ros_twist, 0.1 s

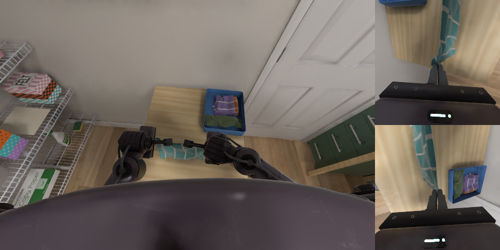R 342 -105 1000, 40 -6 -91, 91 -12 41, 3. L 374 130 999, 40 -6 -92, -91 13 -40, 2. Base. Camera 118 -3 1589, 49 -2 -87, -4 -100 0

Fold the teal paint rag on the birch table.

right_twist: {linear: {x: 0.041, y: -0.007, z: -0.056}, angular: {x: -0.02, y: 0.03, z: 0.01}}
right_gripper: {position: 0.005}
left_twist: {linear: {x: 0.043, y: -0.009, z: -0.058}, angular: {x: 0.04, y: 0.04, z: 0.00}}
left_gripper: {position: 0.000}
cmd_vel: {linear: {x: 0.000, y: 0.000}, angular: {z: 0.00}}
